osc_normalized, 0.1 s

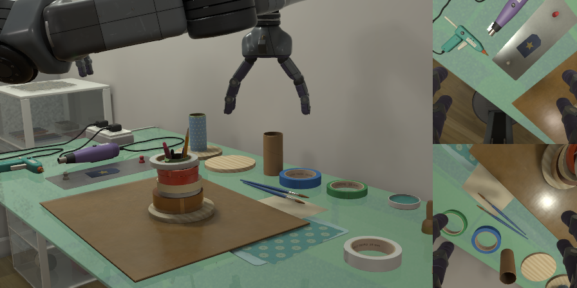R 473 -613 228, 0 0 -100, 0 100 0, 151, tips 22 -87 176, 22 87 176, -22 87 176, -22 -87 176. L 615 -32 298, 0 0 -100, 0 -100 0, 151, tips 22 88 176, 22 -88 176, -22 -88 176, -22 88 176. Camera -786 -732 457, 95 18 -24, 18 -98 -3

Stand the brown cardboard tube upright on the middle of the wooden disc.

[0.098, 0.004, -0.014, 0.000, 0.000, 0.000, -0.74, 0.000, 0.010, 0.000, 0.000, -0.010, 0.000, 0.000, -0.010, 0.000, 0.000, 0.010, 0.000, 0.000, 0.000, 0.000, 0.000, 0.000, 0.000, -1.00, 0.000, 0.000, 0.000, 0.000, 0.000, 0.000, 0.000, 0.000, 0.000, 0.000, 0.000, 0.000]
